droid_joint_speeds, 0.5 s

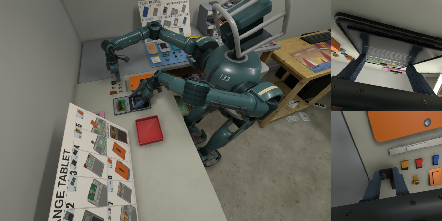R joints 109 52 -112 70 -76 88 -155, 537 -401 877, 0 1 -100, 17 99 1, 26. L joints 112 -16 -114 85 -120 67 -74, 500 -171 873, 76 -12 -64, 16 99 0, 86. Torso joints 253. Base. Camera 571 426 1516, -25 -56 -79, -91 42 -1

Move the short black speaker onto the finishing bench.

[-0.04, 0.03, 0.00, 0.00, -0.02, -0.04, -0.03, 1.00, 0.00, 0.00, 0.00, 0.00, 0.00, 0.00, 0.00, 0.21, 0.000, 0.000, 0.000, 0.000]
